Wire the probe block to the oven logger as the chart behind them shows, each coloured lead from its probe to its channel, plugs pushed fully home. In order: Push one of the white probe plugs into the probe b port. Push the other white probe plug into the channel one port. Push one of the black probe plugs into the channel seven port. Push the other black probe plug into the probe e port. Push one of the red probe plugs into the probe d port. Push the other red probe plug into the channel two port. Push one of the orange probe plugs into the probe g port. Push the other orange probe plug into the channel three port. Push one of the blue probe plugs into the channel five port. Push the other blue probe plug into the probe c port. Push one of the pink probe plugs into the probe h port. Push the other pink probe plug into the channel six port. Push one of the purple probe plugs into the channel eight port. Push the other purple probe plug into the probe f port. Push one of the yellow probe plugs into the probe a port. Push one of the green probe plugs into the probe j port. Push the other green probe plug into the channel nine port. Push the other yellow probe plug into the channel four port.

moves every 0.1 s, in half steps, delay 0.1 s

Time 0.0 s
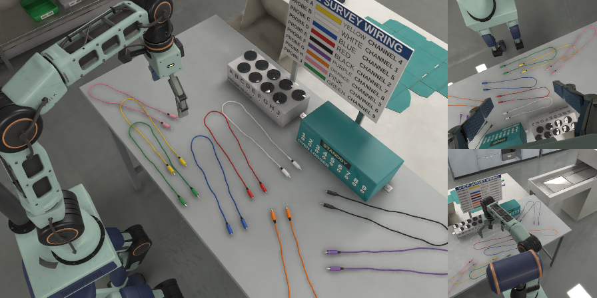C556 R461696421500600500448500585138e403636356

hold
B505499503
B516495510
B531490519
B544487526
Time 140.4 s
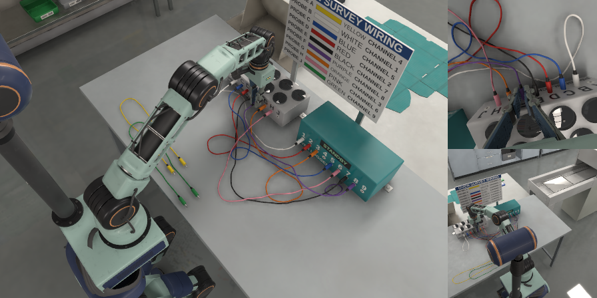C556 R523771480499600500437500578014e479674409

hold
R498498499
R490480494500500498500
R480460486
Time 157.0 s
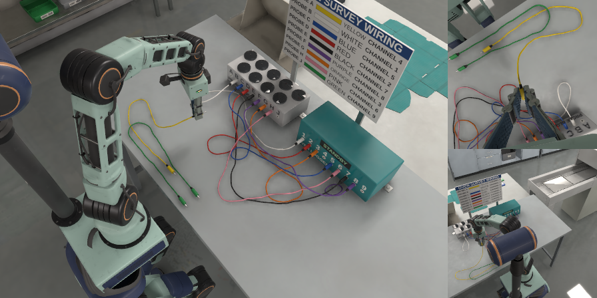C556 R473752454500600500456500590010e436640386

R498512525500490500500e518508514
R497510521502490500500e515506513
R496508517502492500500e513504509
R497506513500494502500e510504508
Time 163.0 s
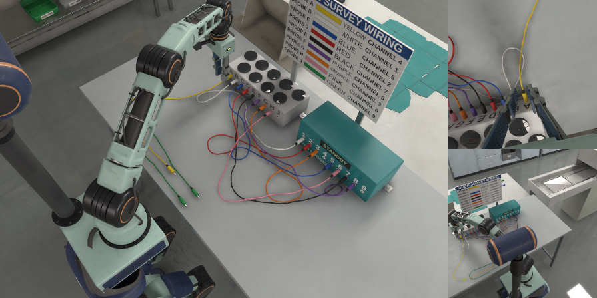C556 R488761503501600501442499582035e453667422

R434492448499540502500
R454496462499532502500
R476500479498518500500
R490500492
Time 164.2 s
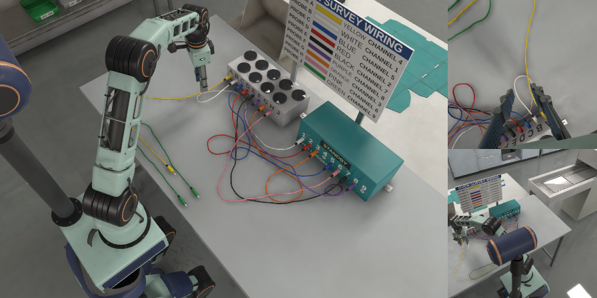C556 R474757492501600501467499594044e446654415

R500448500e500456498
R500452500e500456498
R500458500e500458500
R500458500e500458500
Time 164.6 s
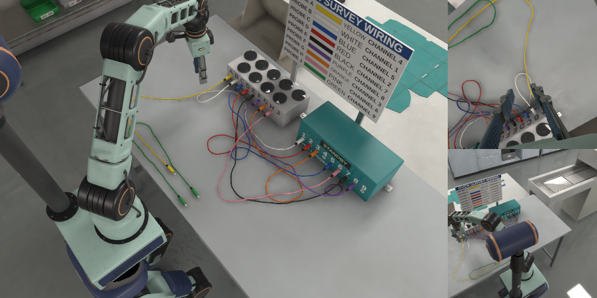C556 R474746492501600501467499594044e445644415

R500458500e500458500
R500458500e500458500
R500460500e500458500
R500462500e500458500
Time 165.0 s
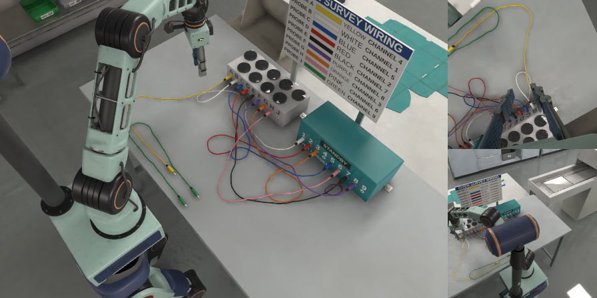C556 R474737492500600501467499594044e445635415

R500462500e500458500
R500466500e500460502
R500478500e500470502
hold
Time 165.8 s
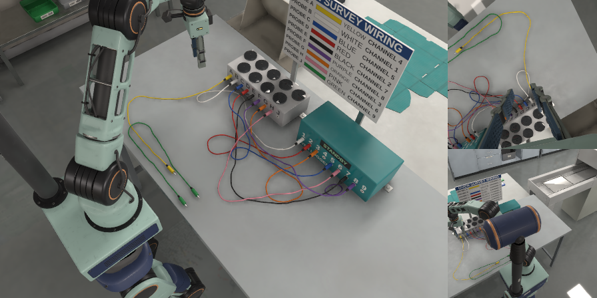C556 R474729492500600501467499594044e446627415

hold
B500497500
B500493500
B500488500
B501484500
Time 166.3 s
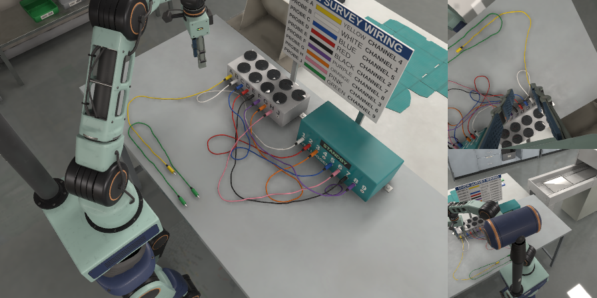C556 R476729491501600501467499594044e447627413

B501480500
B500476500
B500473500
B500470500
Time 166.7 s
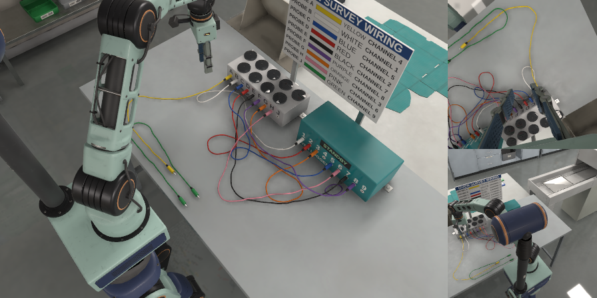C556 R482729484501600501467500594044e454627405

B500468500
B500466500
B501464500
B501463500
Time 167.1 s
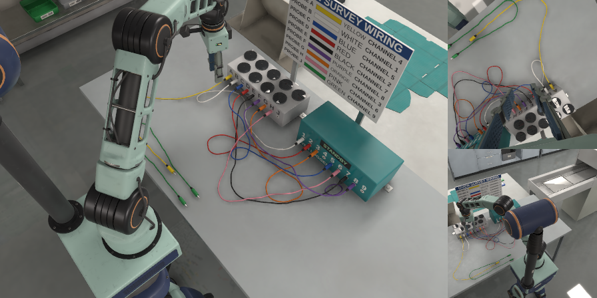C556 R491729473501600501467499594044e464627394

B501463499
B500464499
B500464500
B500465500
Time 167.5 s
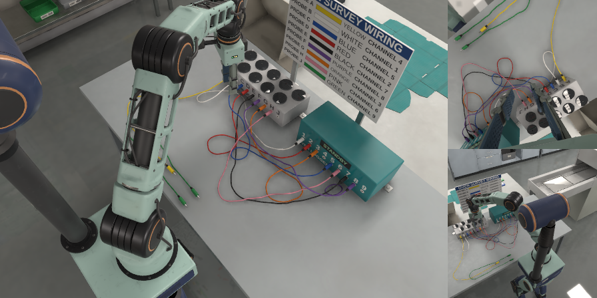C556 R502729460500600501467499594044e474626381

B501467500
B501469500
B500471500
B500474500
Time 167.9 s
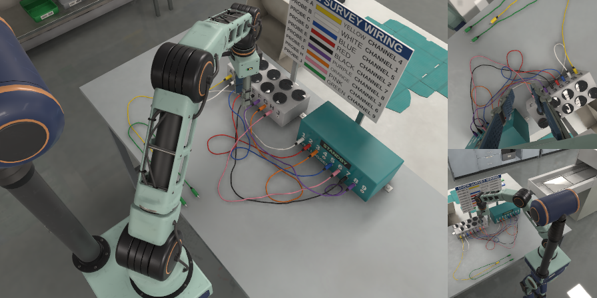C556 R511729449500600501467499594044e483626370

B500478500
B500483500
B500486500
B501490500
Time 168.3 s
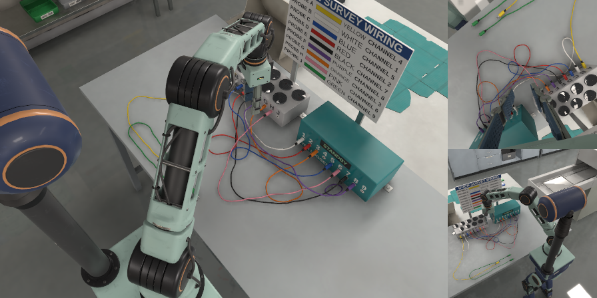C556 R517729442500600501467499594044e489626364

B500495500
hold
hold
hold
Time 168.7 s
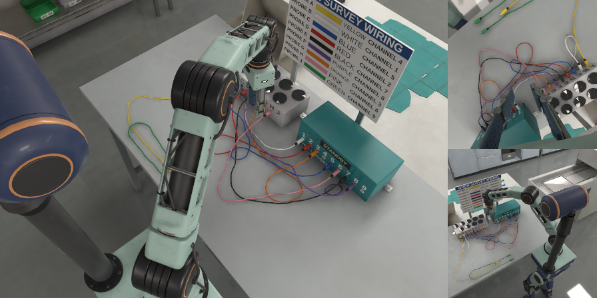C556 R518729440500600501467499594044e489626363

hold
hold
hold
R481508482500514500500
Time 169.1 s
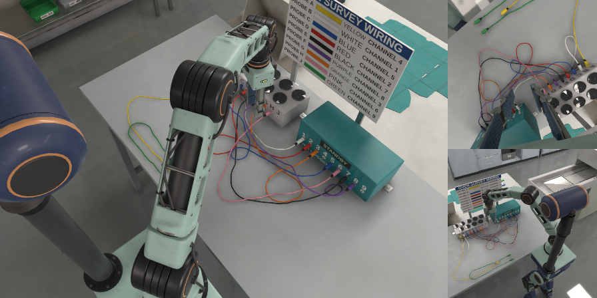C556 R518729440501600501467499594044e489626363

R460516462499530502500
R439522443498544500500
R428530431500554500500
R420532427500558500500
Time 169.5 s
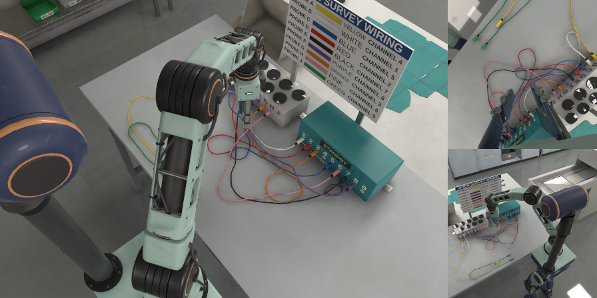C556 R506734429500600500498500600044e482620356

R422530426500558500500
R420532427498558500500
R420532427499558502500
R423534428500558502500
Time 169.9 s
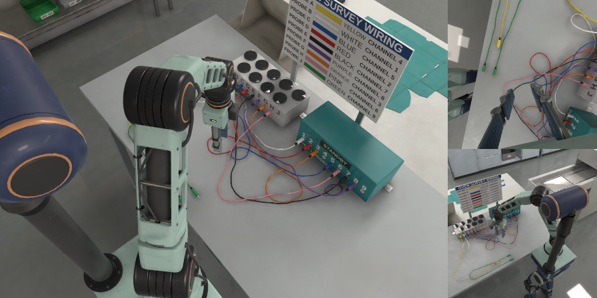C556 R488741412500600500542500591044e472614347

R428538431500554500500
R436548440498546500500
R449556453499538502500
R465564467499528502500
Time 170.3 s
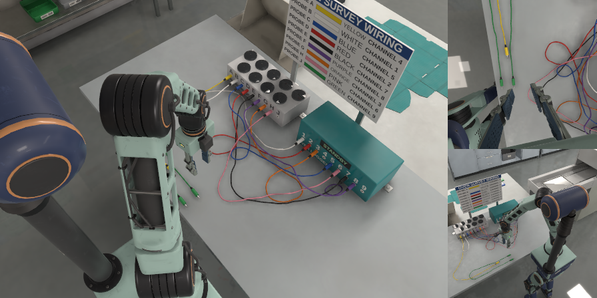C556 R474752399500600501571499570044e466612345

R478566479498516500500
R487560489500508500500
R495548495500504500500
R499526496
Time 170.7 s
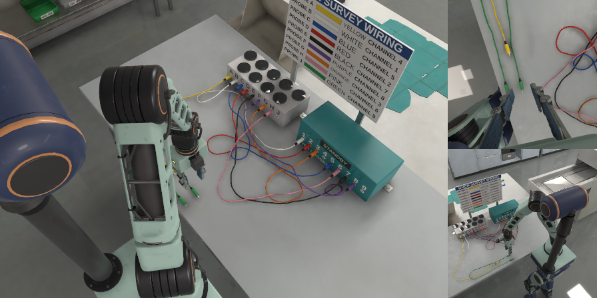C556 R471765396500600500577500564044e464618354

R500508500
hold
hold
hold
R498524499500504502483
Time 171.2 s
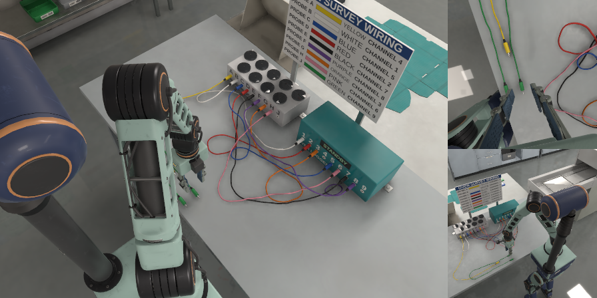C556 R471766396500600500577500564044e464618355

R497546497500506502478
R500552498500504500500
R498544500
R500530498502502500500
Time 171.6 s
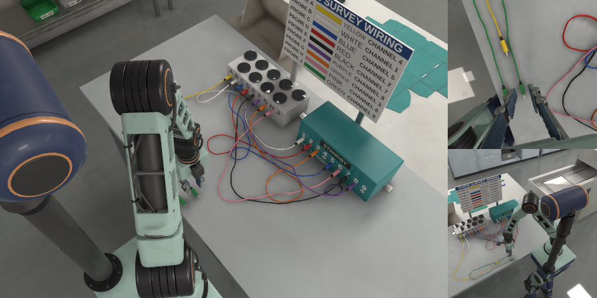C556 R471775395500600500579500561022e465624364

R500518500
R500512500
R500510500
R500506500
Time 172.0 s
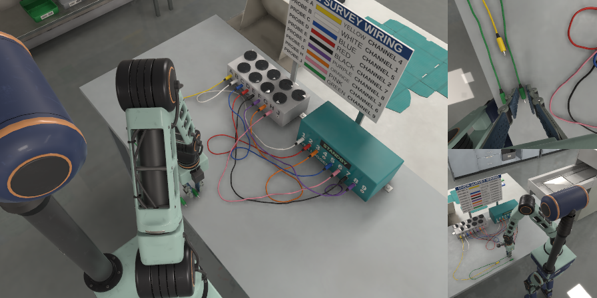C556 R471779395500600501580500561022e466626366

R500504500500500500478
hold
hold
hold
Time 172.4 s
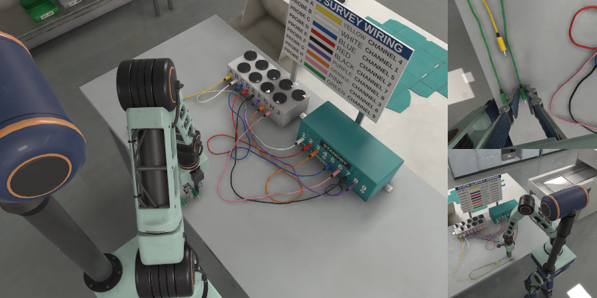C556 R470779395500600500580500561011e466626367

hold
hold
hold
hold
R502478501
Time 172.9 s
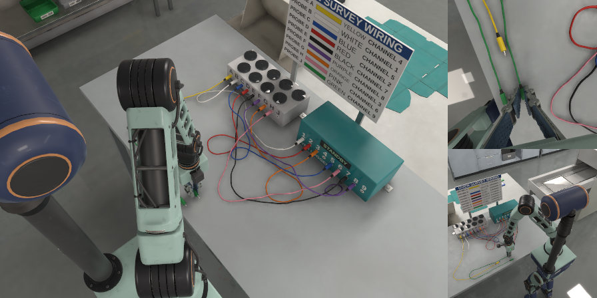C556 R470779395499600500580500561010e466626367

R505452505500498498500
R519438518498484499500
R537442540498468500500
R558464562498454500500
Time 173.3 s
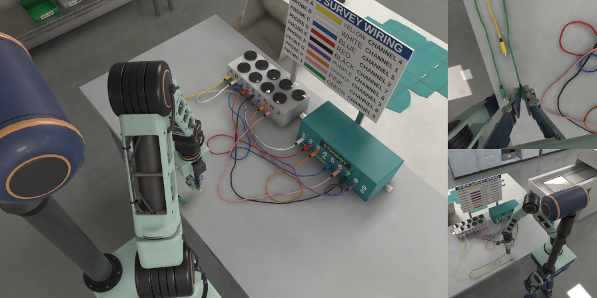C556 R475767400500600500571500570010e467620359

R571488573500444500500
R575500578500438500500
R575500578500438500500
R575498578502438500500
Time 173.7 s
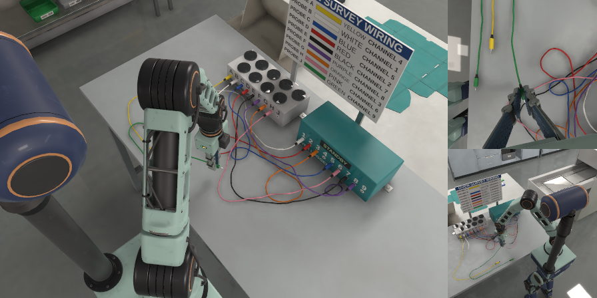C556 R491766417500600499533501594010e479626366

R575498578502438500500
R575500578502438500500e566544527
R575500578502438500500
R577500578502438500500
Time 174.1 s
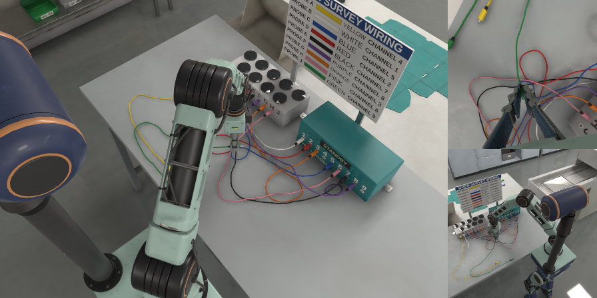C556 R507766434500600499486501599010e493636372

R575500578502438500500
R572502577502440500500
R570504574502446500500
R560516561502462500500
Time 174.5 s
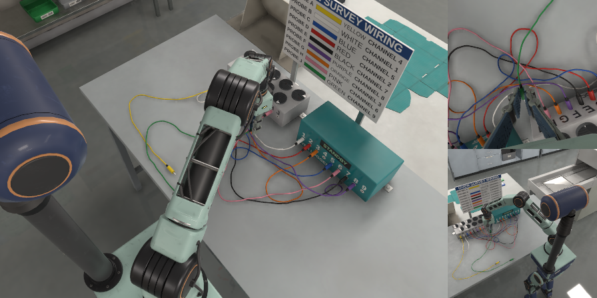C556 R523766451500600499444501583010e504651379

R548526546502480500500
R537522532501492498500
R527510524
R514502513
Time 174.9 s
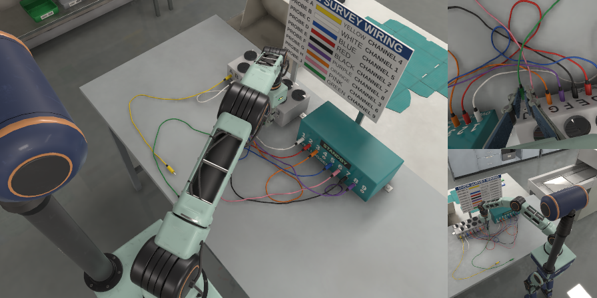C556 R532770459500600499437501577010e508664383

R505500503502500500500
R500500500
hold
hold
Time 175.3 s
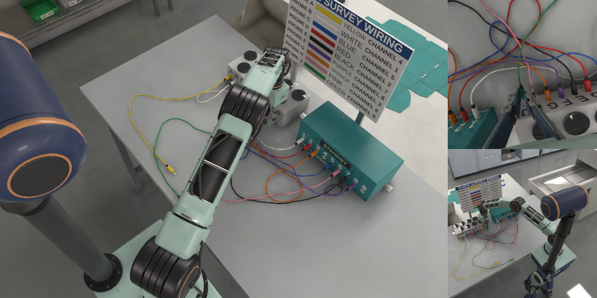C556 R533770459500600500437500577010e508664383

hold
R504500499
R507502496
R509504496
R508502498
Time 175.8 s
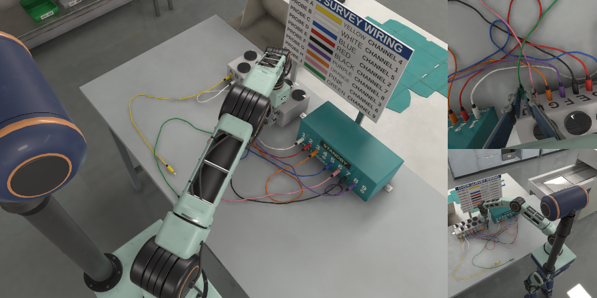C556 R534771459500600500437500577010e509664383

R504502501
R502502501
R505500503
R508500506
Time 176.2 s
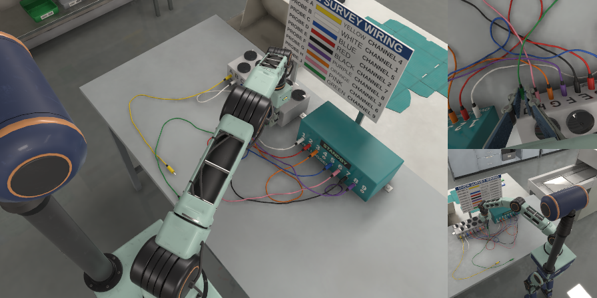C556 R535771459500600500437500577010e509665383

R510500508
R511500510
R510500508
hold
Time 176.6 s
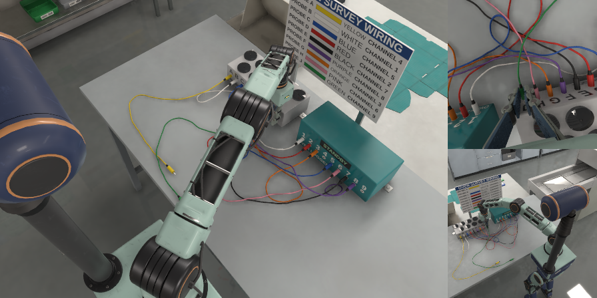C556 R537771461500600499437500577010e509669384

hold
R510500508
R515500513
R521500518
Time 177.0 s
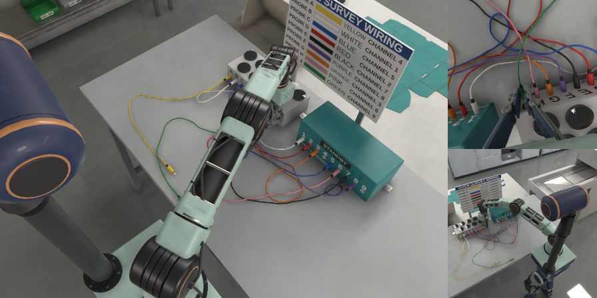C556 R537771461499600499437500577010e510671385

R523502519
R511502510
R502502501
R500502500
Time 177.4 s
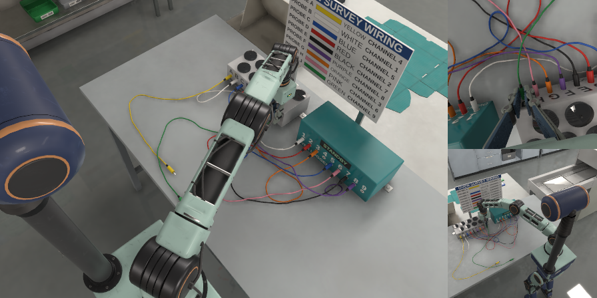C556 R538771462500600499437500577010e510671385

hold
hold
R500500502500500500510
R500500502500500500509
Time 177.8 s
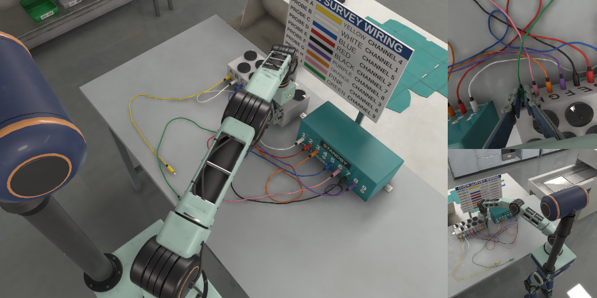C556 R538771462500600500437500577011e510670384

hold
hold
R497496497
R490476492
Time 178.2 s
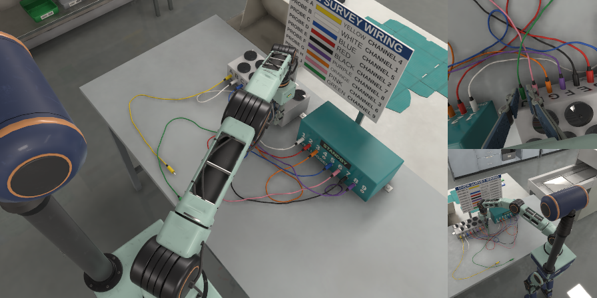C556 R538771462500600500437500577019e510670384

R479454482
R453452460500506500500
R429464437500516500505
R418480427500532500500
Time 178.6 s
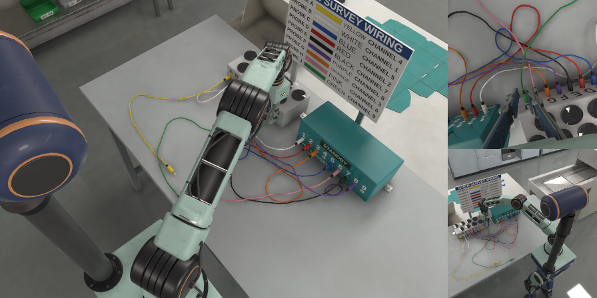C556 R528762453500600500441500581020e505652378

R417492422500546502508
R419500421499552502500
R418502419497554503503
R419502421498552500500
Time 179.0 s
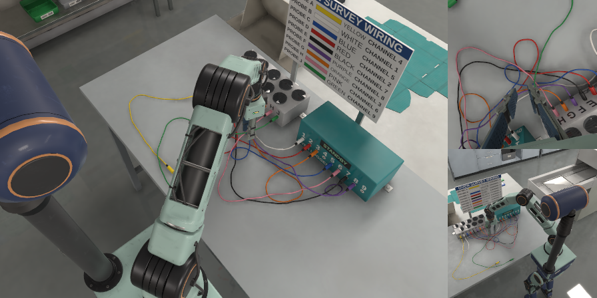C556 R510761436500600501475499597031e494634370

R417502422498552500503
R417500422499554502500
R419502421499554502503e451462467
R419502421498552500500e451466467
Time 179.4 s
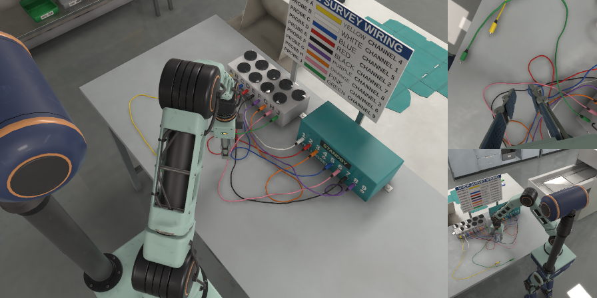C556 R492761418500600501516499599038e481624362

R421500423498552500500
R419500423499552502503
R419502421499554502506
R419502423498554500500
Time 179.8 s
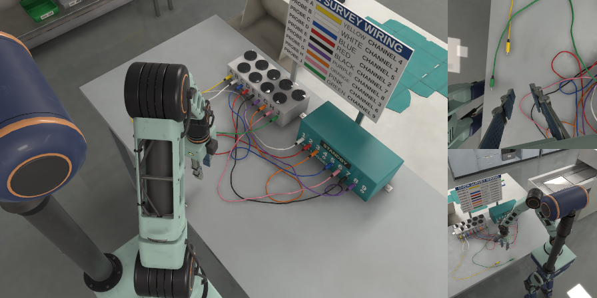C556 R474761401500600501554499584044e470617354

R422504426498550500500
R443516446498536500500
R470528468498520500500
R489522488499510502500
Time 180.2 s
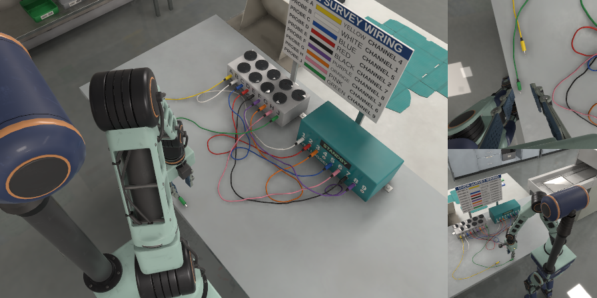C556 R462765388501600501575499566043e461616350

hold
hold
hold
hold
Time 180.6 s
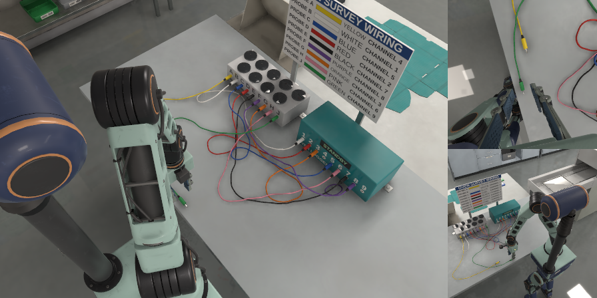C556 R462766388500600500576500565043e461616351

hold
R498516500500500498488
R498534499498502499479
R498542499498504500500
R500542498500504500500
